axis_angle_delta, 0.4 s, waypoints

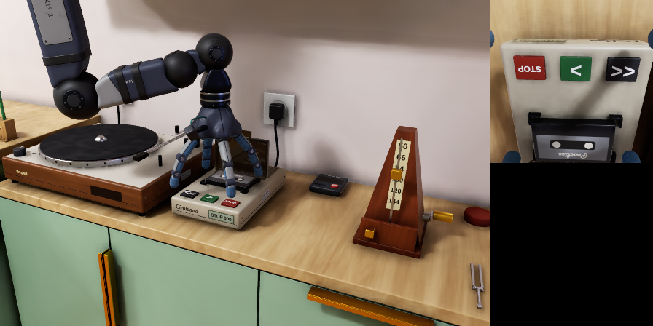R 255 145 85, 4 -4 -100, -71 70 -6, 150, tips 0 -90 144, 89 0 144, 0 90 144, -90 0 144. Base. Camera 678 -626 460, -40 84 -36, 90 43 1

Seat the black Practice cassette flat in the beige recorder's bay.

position: -0.1 -4.9 3.6; rotation: 0.57 -0.82 0.05 7.8; thumb: 0.0 0.0 0.0; index: 0.0 0.0 0.0; middle: 0.0 0.0 0.0; ring: 0.0 0.0 0.0
base: -0.1 0.0 0.0
